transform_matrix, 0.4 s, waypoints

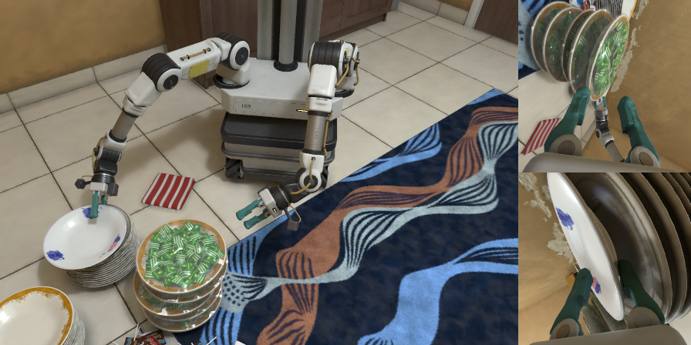R 556 -504 170, 86 6 -50, -50 -3 -86, 32. L 606 -45 284, 46 -79 -40, 21 -35 91, 36. Camera 1278 75 1101, -72 -9 -69, -13 99 1
right matrix: 0.063 -0.504 0.862 0.556 -0.998 -0.029 0.055 -0.504 -0.003 -0.863 -0.504 0.170; gripper: 0.032
left matrix: 0.864 0.206 0.460 0.606 0.504 -0.348 -0.791 -0.045 -0.002 0.915 -0.405 0.284; gripper: 0.036

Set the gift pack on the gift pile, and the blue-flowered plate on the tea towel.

right matrix: 0.062 -0.497 0.866 0.556 -0.998 -0.027 0.056 -0.504 -0.004 -0.867 -0.498 0.170; gripper: 0.000
